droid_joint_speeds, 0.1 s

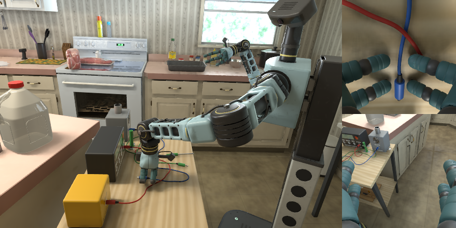R joints 20 39 26 122 -88 89 -108, 464 -271 343, 60 72 -36, 76 -65 -4, 112, tips 19 -66 131, 19 66 131, -19 66 131, -19 -66 131. L joints 48 85 -69 99 83 -70 -48, 397 462 -8, 0 0 -100, -46 89 0, 18, tips 19 17 109, 19 -17 108, -19 -17 109, -19 18 109. Torso joints 700. Base. Camera -4 1040 567, 45 -81 -39, -87 -50 4

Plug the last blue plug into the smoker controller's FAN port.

[0.00, 0.00, 0.00, 0.00, 0.00, 0.00, 0.00, 0.00, 0.000, 0.000, 0.000, 0.000, 0.000, 0.000, 0.000, 0.000, 0.000, 0.000, 0.000, 0.000, 0.00, 0.00, 0.00, 0.00, 0.00, 0.00, 0.00, 0.91, 0.000, -0.014, 0.001, 0.000, 0.000, 0.000, 0.000, 0.000, 0.000, 0.000, 0.000, 0.000, 0.000, 0.000, 0.000, 0.00]
